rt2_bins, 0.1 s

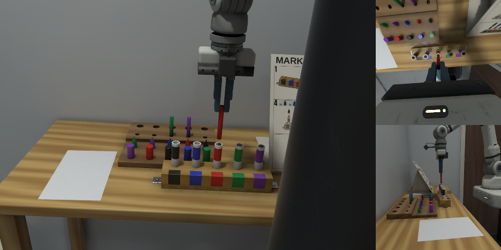R 490 106 193, -1 0 -100, -6 -100 1, 9. Base. Camera -177 219 463, 90 -6 -43, -4 -100 4

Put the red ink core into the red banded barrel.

0 128 128 126 128 128 128 254 128 128 128
